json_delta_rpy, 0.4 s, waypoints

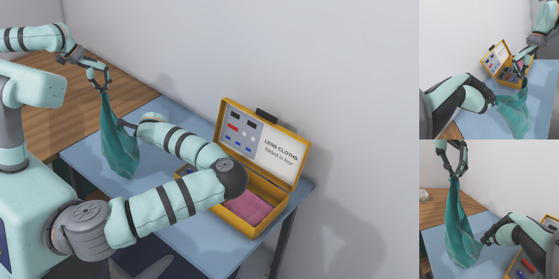R 439 45 1037, -15 50 -85, 91 41 8, 0, tips 10 46 102, 17 38 104, 1 43 105. L 436 195 1128, -12 -29 -95, -87 49 -4, 0, tips 11 -39 102, 17 -46 105, 3 -42 103. Base. Camera -219 -754 1910, 60 47 -65, 65 -76 6

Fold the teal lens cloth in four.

{"right": {"position": {"x": -2.0, "y": -3.2, "z": 11.8}, "rotation": {"roll": -5.7, "pitch": 0.0, "yaw": -8.0}, "thumb": {"thumb_x": 6.0, "thumb_y": 16.4, "thumb_z": -8.1}, "index": {"index_x": -0.3, "index_y": -9.7, "index_z": -4.2}, "middle": {"middle_x": 2.7, "middle_y": -7.3, "middle_z": -3.4}}, "left": {"position": {"x": 1.4, "y": 15.1, "z": -17.8}, "rotation": {"roll": -3.5, "pitch": 2.0, "yaw": 9.6}, "thumb": {"thumb_x": 4.0, "thumb_y": -12.0, "thumb_z": -5.5}, "index": {"index_x": -0.2, "index_y": 11.9, "index_z": -5.4}, "middle": {"middle_x": 0.6, "middle_y": 2.2, "middle_z": -1.5}}, "base": {"forward": 0.0, "left": 0.1, "turn_left": 0.0}}
